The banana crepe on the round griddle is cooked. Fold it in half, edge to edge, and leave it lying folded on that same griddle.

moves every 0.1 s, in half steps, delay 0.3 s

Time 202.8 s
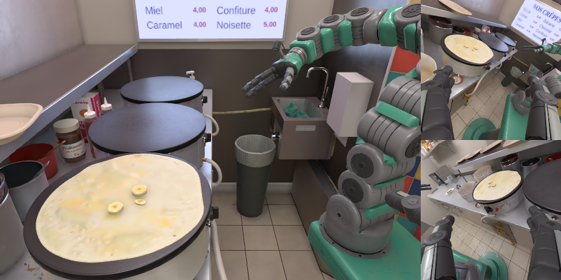C528 R539557440433541438448534578126t500425646i512574647m488574647e633516443 L533548291458532585577463553126t500575645i512426647m488426647e625514234

hold
R492500496500504496500t500506500i500494500m500494500
R481500487496508490500t500512500i500489500m500489500
R467502478493514482500t500511500i500489500m500489500
R459502470491518478500t500509499i500490499m500490499
R452504462491520474500t500507500i500489500m500489500
R448508462491522474500t500506500i500490500m500490500
R448512464489524473500t500506500i500495500m500495500
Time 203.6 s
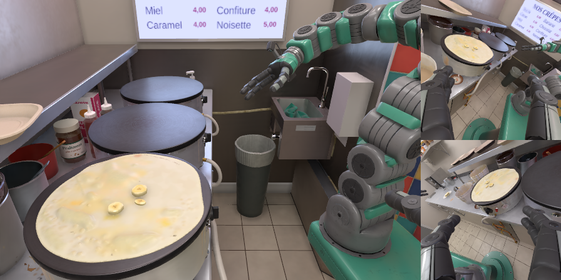C528 R533557436433546442459542581105t500438646i512560647m488560647e628511438 L533548292458533585577463553126t500575645i512426647m488426647e625514234

R448514464489524473500t500506500i500496500m500496500
R448516464491524472500t500499500i500497500m500497500
R448518462491522474500t500509501i500488500m500488500
R448522464489522475500t500502500i500499500m500499500
R446524465489524475500t500506500i500497500m500497500
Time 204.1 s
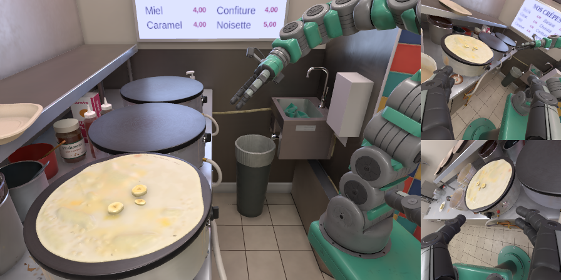C528 R521560428434556450485555582087t500446646i512551647m488551647e617503429 L533548292458533584577463553126t500575645i512426647m488426647e625514234

R448526464491524472500t500499499i500505500m500505500
R448528464491522472500
R448530466489522475500
R446532465489524475500
R448534464491524474500
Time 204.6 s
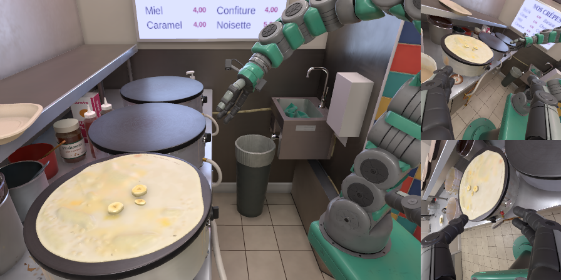C528 R508567418440568457515563576080t500450646i512547647m488547647e600496416 L533548292458533584577463553126t500575645i512426647m488426647e625514234

R448536464491522474500
R450542466489522475500
R450550468489522475500
R459552472491518478500
R467546478493514482500
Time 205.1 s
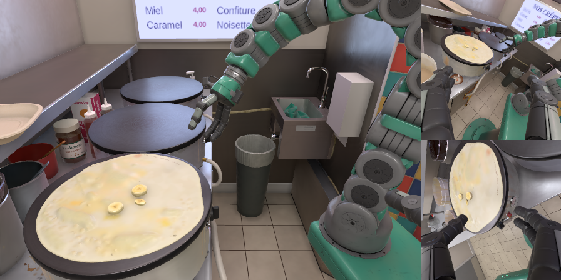C528 R494575409449577461544562565083t500449645i512549647m488549647e579495405 L533548292458533584577463553126t500575645i512426647m488426647e625514234

R479530485496510490500
R492514494
hold
hold
R500502500
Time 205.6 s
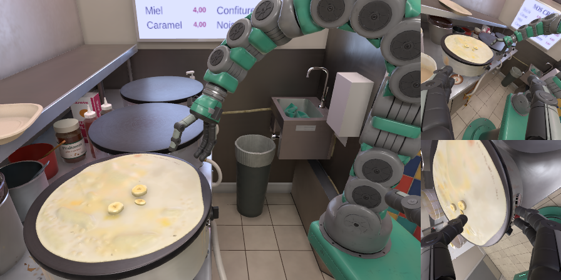C528 R486586404457582462562557554083t500449645i512550647m488550647e563499399 L533548292458532585577463553126t500575645i512426647m488426647e625514234

R498514498
R494526496
R494534496
R494536498
R494534498
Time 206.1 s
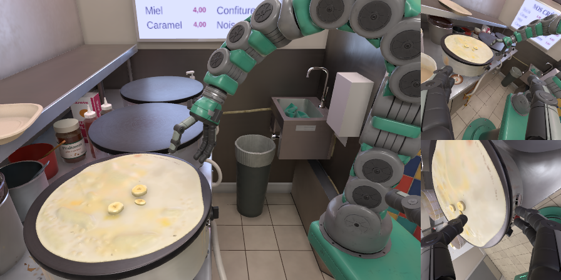C528 R486588404457582462562558554083t500449645i512550647m488550647e562500400 L533548292458532585577463553126t500575645i512426647m488426647e625514234

R492530496
R494518498
R498506500502500500500
hold
hold
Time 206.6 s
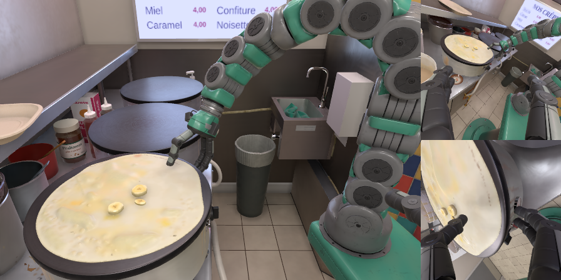C528 R484597403457582462562558554083t500449645i512550647m488550647e559503403 L533548292458532585577463553126t500575645i512426647m488426647e625514234

Rt500512500
hold
Rt500511501
Rt500509501
Rt500508501
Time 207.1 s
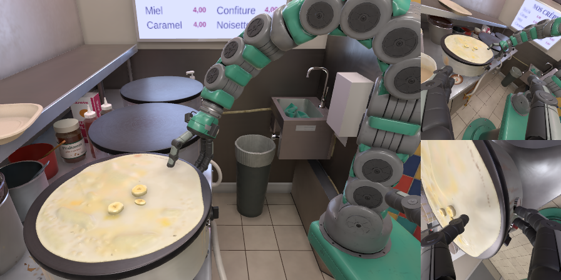C528 R484597403457582462562557554077t500455646i512550647m488550647e559503403 L533548292458532585577463553126t500575645i512426647m488426647e625514234

Rt500509500
Rt500509500
Rt500509500
Rt500509500
Rt500509499
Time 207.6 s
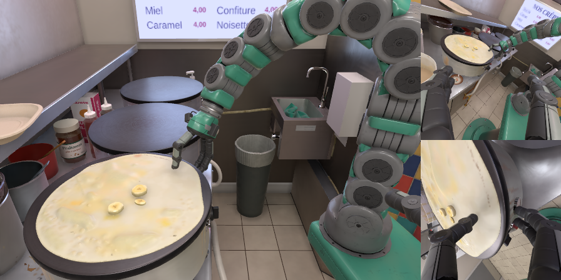C528 R484597403457582462562557554063t500470647i512550647m488550647e559503403 L533548292458532585577463553126t500575645i512426647m488426647e625514234

Rt500510499
Rt500510498
Rt500509498
Rt500509498
Rt500508498
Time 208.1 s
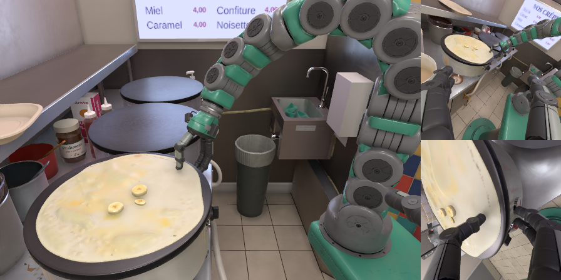C528 R484597403457582462562557554048t500484646i512550647m488550647e559503403 L533548292458532585577463553126t500575645i512426647m488426647e625514234

Rt500507498
hold
hold
R504504506496500502500
R513504511492500508500e518504531
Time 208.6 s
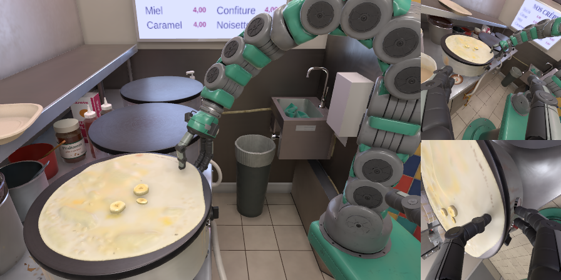C528 R484596403457582462562557554040t500493644i512550647m488550647e559503403 L533548292458532585577463553126t500575645i512426647m488426647e625514234

R519506517490500510500e528506549
R521506517489500513500e535508558
R521506515489500513500
R519506513488500511500
R510506510492500506500
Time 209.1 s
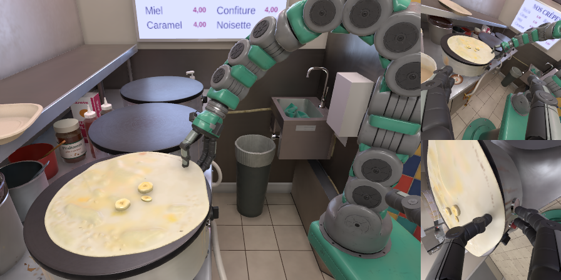C528 R486597405452577458558564551038t500494644i512550647m488550647e562503408 L533548292458532585577463553126t500575645i512426647m488426647e625514234

hold
R502504502
hold
Ri500496500m500496500
Ri500490500m500490500
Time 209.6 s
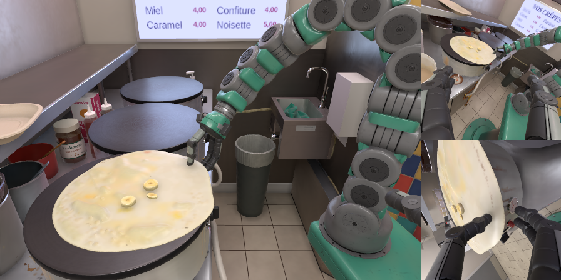C528 R489597407447570453553571546039t500493644i512550647m488550647e568505419 L533548292458532585577463553126t500575645i512426647m488426647e625514234

Ri500493501m500493501
Ri500490500m500490500
Ri500490499m500490499
Ri500490499m500490499
Ri500490499m500490499
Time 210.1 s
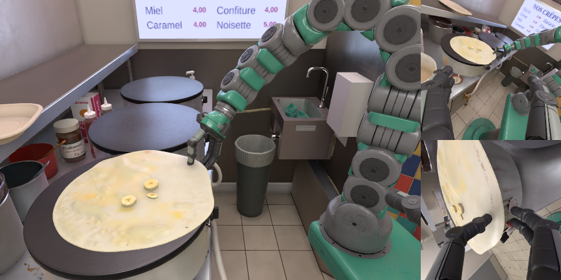C528 R489597407447571453553571546031t500493644i512542647m488542647e568505419 L533548292458532585577463553126t500575645i512426647m488426647e625514234

Ri500491498m500491498
Ri500491498m500491498
Ri500491498m500491498
Ri500491497m500491497
Ri500491497m500491497
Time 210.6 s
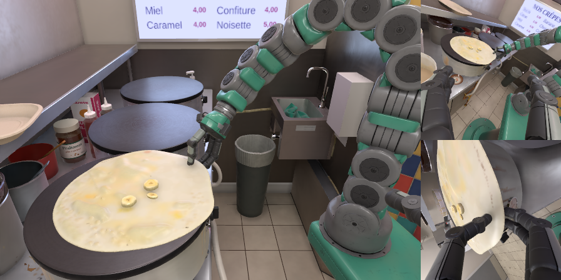C528 R489597407447571453553571546016t500493644i512527645m488527645e568505419 L533548292458532585577463553126t500575645i512426647m488426647e625514234

Ri500491497m500491497
Ri500491497m500491497
Ri500492497m500492497
Ri500492497m500492497
Ri500492497m500493497
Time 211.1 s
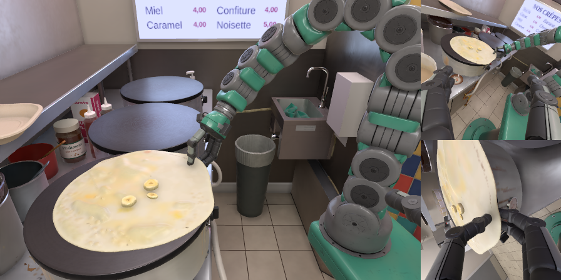C528 R489597407447571453553571546003t500493644i512514641m488514641e568505419 L533548292458532585577463553126t500575645i512426647m488426647e625514234

Rm500493498
Ri500492497m500494498
R500500498m500494498
R498486498i500492497m500493497
R496474496i500492496
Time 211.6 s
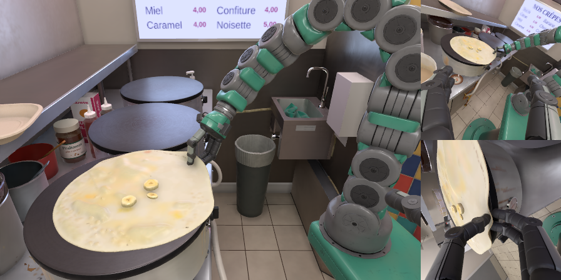C528 R489597407447571453553571546000t500492644i512509640m488504638e568505419 L533548292458532585577463553126t500575645i512426647m488426647e625514234

R494466494m500493497
R492464492
R490460490m500493496
R488460491502500500500m500493496
R487460489
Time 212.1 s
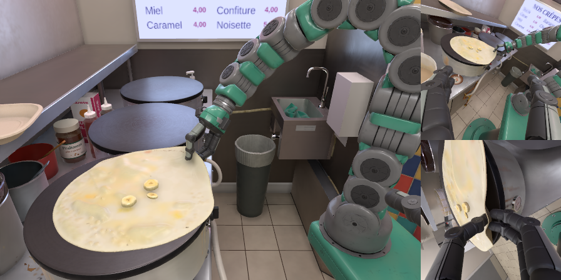C528 R488591406447571454554570546000t500491645i512506639m488502638e569503416 L533548292458532585577463553126t500575645i512426647m488426647e625514234

R489466488500500498500m500493496
R494480492
R496492498500500500500
Rm500493496
R500500500
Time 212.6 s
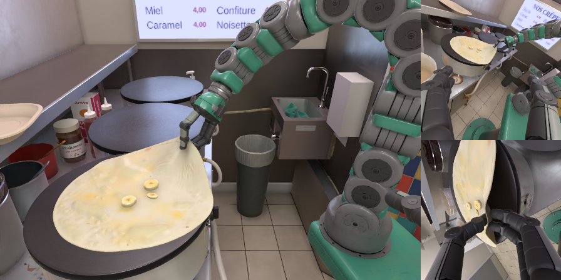C528 R485582404448572454555569547000t500491645i512506639m488502638e569499409 L533548292458532585577463553126t500575645i512426647m488426647e625514234

hold
hold
R488484491502500500500
R473466479504500498500
R456452464506500494500
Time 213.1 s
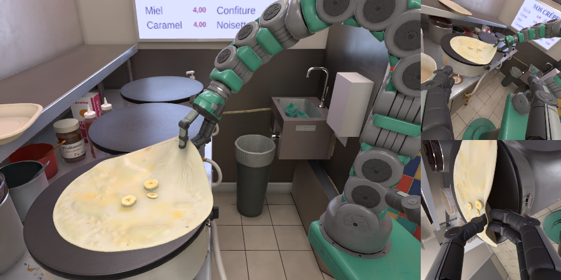C528 R485582404448572454554569547000t500491645i512506639m488501638e568499408 L533548292458532585577463553126t500575645i512426647m488426647e625514234

R446446453506500492500m500493496
R435446443506500492500
R429452439506500494500
R425462434506500494500
R421470430506500492500
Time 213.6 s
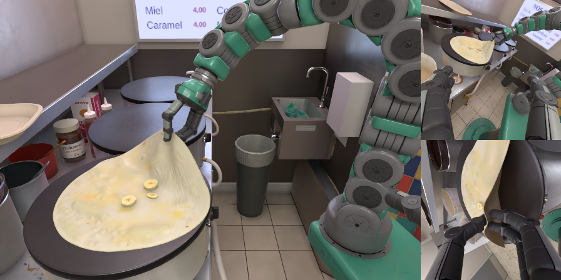C528 R475571396451576458558565550000t500491645i512506639m488501638e563497398 L533548292458533584577463553126t500575645i512426647m488426647e625514234

R419486430508500492500
R416502428508500492500
R418516428508500494500
R419528432506500494500
R427544439506500494500m500493496
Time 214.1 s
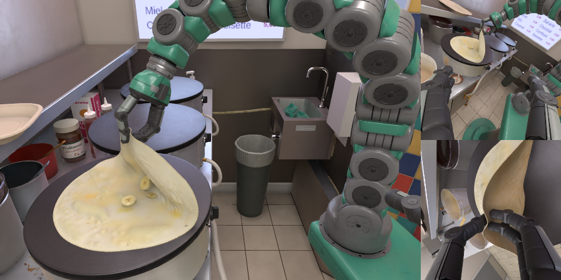C528 R456564378458583463562556555000t500490645i512506639m488501638e546498385 L533548292458533584577463553126t500575645i512426647m488426647e625514234

R437554447506502494500
R446562457504502496500
R454564466502500498500m500493496
R465564474502500498500
R473558479502500498500
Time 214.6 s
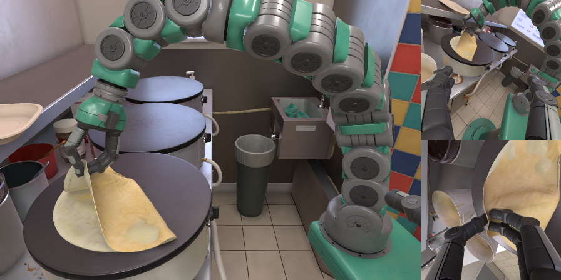C528 R438575362465589469567547558000t500490645i512505639m488501638e527508379 L533548292457532584577463553126t500575645i512426647m488426647e625514234

R479550487m500493496e477538489
R486546491502500500500
R492530494
Rm500493496
hold
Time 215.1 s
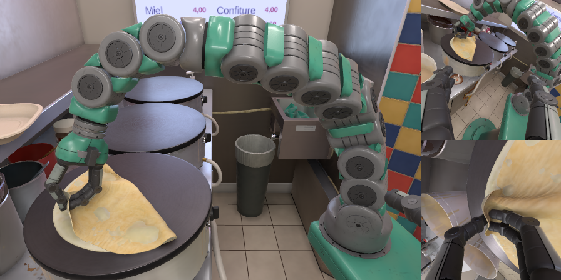C528 R430589356467590471568544559000t500490645i512505638m488500638e516518377 L533548292458532585577463553126t500575645i512426647m488426647e625514234

Rm500493496
Rt500502498i500500501m500498500
R500490502t500487500i500519510m500524510
R500474502498498500500t500479500i500530511m500534511
R502462504498496502500t500476500i500530507m500536507
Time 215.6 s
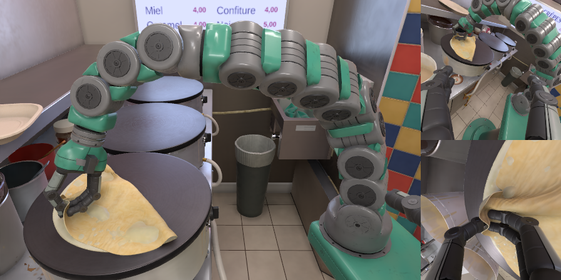C528 R429592355467590471567544560000t500490645i512503638m488500637e515521375 L533548292458532585577463553126t500575645i512426647m488426647e625514234

R504458506498494502500t500482500i500520501m500521501
R508456510496492504500t500485500i500514499m500513499
R513456513494492504500t500490501i500509499m500508499
R521454519494492506500t500494500m500505499
R529452527492490506500
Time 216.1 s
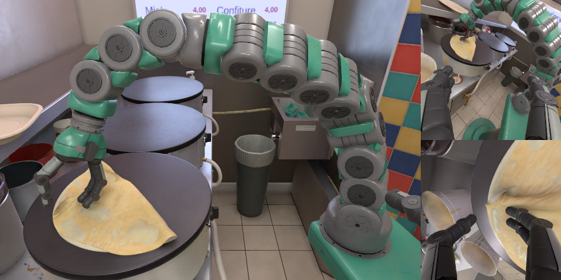C528 R430583356467589468564546561059t500462645i512537648m488538647e517517379 L533548292458532585577463553126t500575645i512426647m488426647e625514234

R540450536492490506500
R548450544492490506500
R557448551494488506500
R563454559496488502500
R567454563498490502500e552466532
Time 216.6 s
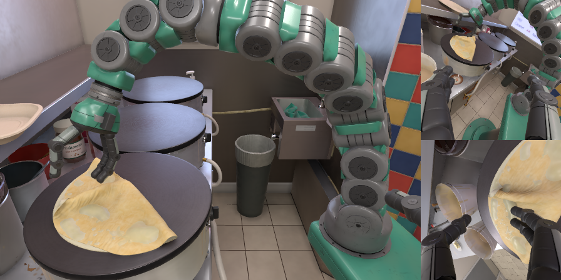C528 R437572363464585461557553563069t500456645i512543647m488543646e523509383 L533548292458532585577463553126t500575645i512426647m488426647e625514234

R571458565498492500500
R573468567498492500500
R571474567500492500500
R565480559500494498500
R552490548500496496500
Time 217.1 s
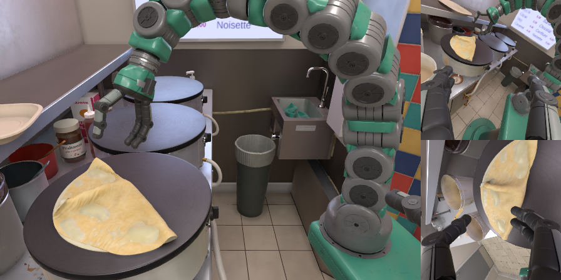C528 R456560379465582454549558565069t500456645i512543647m488543646e541498392 L533548292458532585577463553126t500575645i512426647m488426647e625514234

R532496531
R513498515502498498500
hold
hold
R500502500
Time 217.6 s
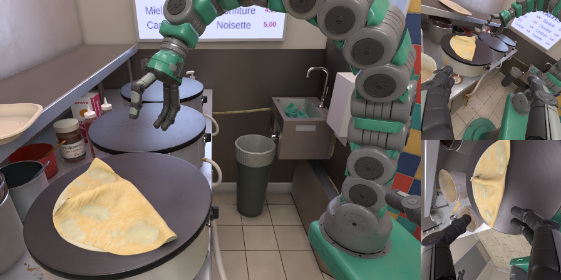C528 R467557389467582453547558567069t500456645i512543647m488543646e548494398 L533548292458532585577463553126t500575645i512426647m488426647e625514234

hold
hold
hold
hold
hold
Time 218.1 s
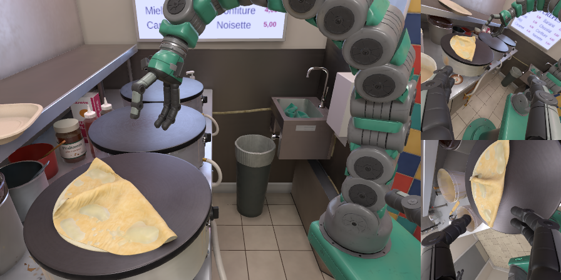C528 R467557389468582453547557567069t500456645i512543647m488543646e548494398 L533548292458532585577463553126t500575645i512426647m488426647e625514234

hold
hold
hold
hold
hold
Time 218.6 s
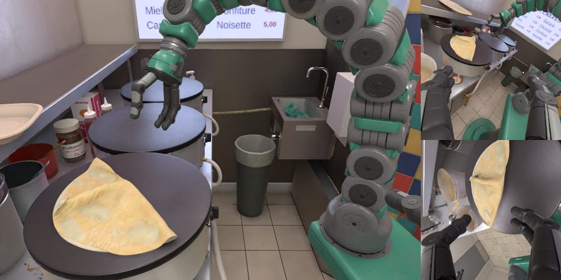C528 R467557389468582453547557567069t500456645i512543647m488543646e548494398 L533548292458532585577463553126t500575645i512426647m488426647e625514234

hold
hold
hold
hold
hold
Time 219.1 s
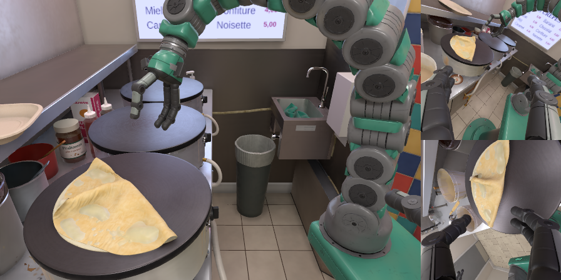C528 R467557389468582453547557567069t500456645i512543647m488543646e548494398 L533548292458532585577463553126t500575645i512426647m488426647e625514234

done
